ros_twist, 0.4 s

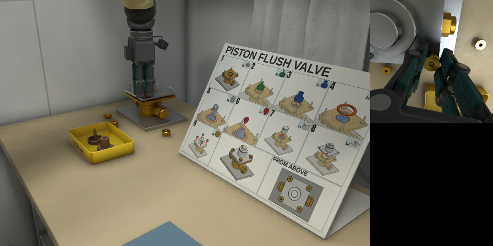R 811 186 110, -1 1 -100, -22 -98 0, 22. Camera 332 -757 437, 51 77 -38, 83 -55 0

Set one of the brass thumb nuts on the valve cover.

twist: {linear: {x: 0.000, y: 0.000, z: 0.000}, angular: {x: -0.01, y: 0.00, z: -1.43}}
gripper: {position: 0.017}
